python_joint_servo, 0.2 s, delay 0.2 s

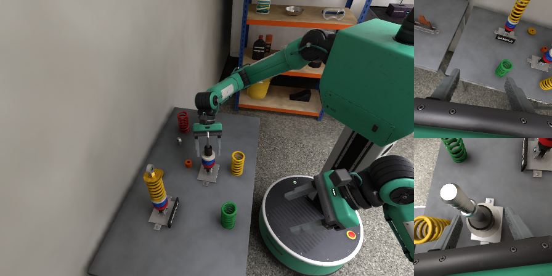R joints 18 49 -20 112 -108 74 -31, 550 -273 887, 29 51 -81, 88 -48 1, 72. L joints 38 28 -23 128 -132 96 15, 566 136 1077, 57 -43 -70, -61 -79 0, 76. Torso joints 658. Base. Camera 872 259 1584, -37 -61 -70, -85 53 -2
right.servo_j([0.310, 0.862, -0.354, 1.953, -1.882, 1.285, -0.539])
right.gripper.move(0.072)
left.servo_j([0.670, 0.492, -0.407, 2.230, -2.308, 1.673, 0.254])
left.gripper.move(0.076)
torso.move(0.658)
base.move(0.000, 0.000, 0.000)

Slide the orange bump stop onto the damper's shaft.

right.servo_j([0.257, 0.964, -0.267, 1.999, -1.792, 1.291, -0.539])
right.gripper.move(0.056)
